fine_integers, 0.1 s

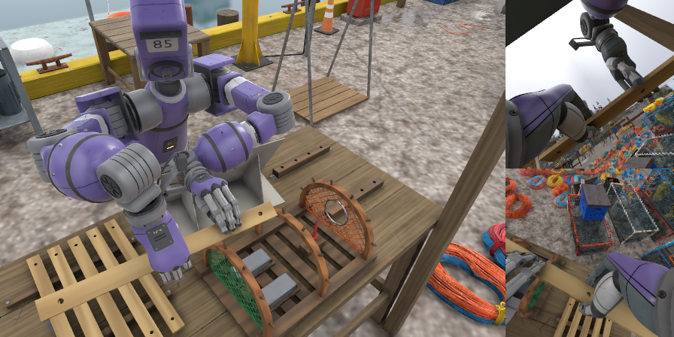R 583 -263 389, -45 18 -88, 88 -8 -47, 31, tips 15 21 124, 22 67 125, 4 67 125, -12 67 122. L 590 -149 387, 89 -7 -45, -45 8 -89, 5, tips 15 -33 125, 21 -53 125, 4 -53 125, -13 -51 123. Base. Camera 1006 -425 962, -59 49 -64, 62 78 2
58324,-26333,38860,-20034,-17726,3064,3114,1479,2120,12421,2198,6734,12530,376,6733,12526,-1249,6700,12209,59028,-14905,38677,-14554,16413,-9682,470,1514,-3314,12475,2095,-5266,12540,436,-5301,12521,-1293,-5129,12257,0,0,0

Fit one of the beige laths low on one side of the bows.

58322,-26338,38889,-20027,-17726,3053,2610,1481,2266,12371,2189,6686,12480,375,6733,12471,-1250,6697,12209,59030,-14874,38648,-14583,16417,-9667,0,1717,-5462,11678,2010,-4116,12133,436,-5070,12362,-1206,-4624,12081,1,15,0
